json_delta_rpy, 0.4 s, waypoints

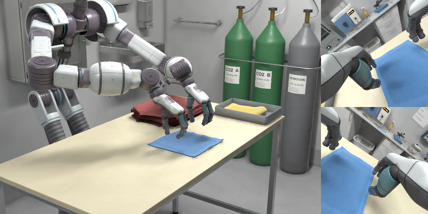R 838 -189 84, 2 -1 -100, 100 -1 2, 46, tips 21 25 153, 30 91 154, 6 92 154. L 838 16 83, 2 0 -100, -100 1 -2, 46, tips 21 -25 153, 30 -91 155, 6 -91 154. Base. Camera 1875 -1728 764, -56 78 -29, 81 58 0

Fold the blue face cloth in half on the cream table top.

{"right": {"position": {"x": -0.4, "y": 2.9, "z": -58.6}, "rotation": {"roll": 0.4, "pitch": 0.3, "yaw": 0.0}, "thumb": {"thumb_x": 0.1, "thumb_y": -0.2, "thumb_z": 0.0}, "index": {"index_x": 0.0, "index_y": 0.3, "index_z": 0.0}, "middle": {"middle_x": 0.0, "middle_y": 0.8, "middle_z": 0.1}}, "left": {"position": {"x": 5.3, "y": -1.7, "z": -60.0}, "rotation": {"roll": -0.3, "pitch": 0.3, "yaw": 0.4}, "thumb": {"thumb_x": 0.1, "thumb_y": -0.6, "thumb_z": 0.2}, "index": {"index_x": 0.0, "index_y": 0.1, "index_z": 0.0}, "middle": {"middle_x": 0.0, "middle_y": 0.1, "middle_z": 0.0}}}
